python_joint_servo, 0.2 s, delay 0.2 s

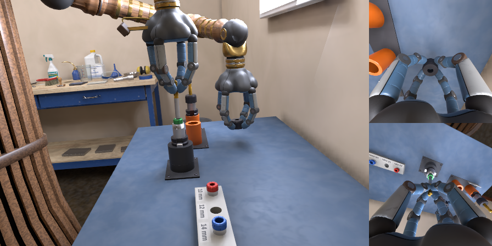R joints 21 80 -86 112 81 -97 7, 558 47 230, 0 0 -100, 13 99 0, 5, tips 0 -13 178, 11 0 178, 0 12 179, -14 0 178. L joints 52 76 -102 98 74 -81 -67, 681 273 66, 0 0 -100, 45 89 0, 35, tips 0 27 178, 27 1 179, 1 -28 178, -27 0 178. Torso joints 390. Camera 795 -589 330, -31 91 -28, 95 30 -9
right.servo_j([0.374, 1.389, -1.504, 1.949, 1.419, -1.700, 0.115])
right.gripper.move(0.005)
right.move_thumb(0.000, -0.013, 0.178)
right.move_index(0.011, 0.000, 0.178)
right.move_middle(0.000, 0.012, 0.179)
right.move_ring(-0.014, 0.000, 0.178)
left.servo_j([0.899, 1.323, -1.774, 1.712, 1.290, -1.407, -1.177])
left.gripper.move(0.035)
left.move_thumb(0.000, 0.027, 0.178)
left.move_index(0.027, 0.001, 0.179)
left.move_middle(0.001, -0.028, 0.178)
left.move_ring(-0.027, 0.000, 0.178)
torso.move(0.390)

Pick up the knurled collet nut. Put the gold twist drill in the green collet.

right.servo_j([0.375, 1.379, -1.514, 1.949, 1.406, -1.694, 0.114])
right.gripper.move(0.000)
right.move_thumb(0.000, 0.005, 0.166)
right.move_index(-0.017, 0.000, 0.159)
right.move_middle(0.000, -0.016, 0.158)
right.move_ring(0.014, 0.001, 0.159)
left.gripper.move(0.020)
left.move_thumb(0.000, 0.008, 0.168)
left.move_index(-0.001, 0.001, 0.163)
left.move_middle(0.001, 0.000, 0.162)
left.move_ring(0.001, 0.001, 0.162)
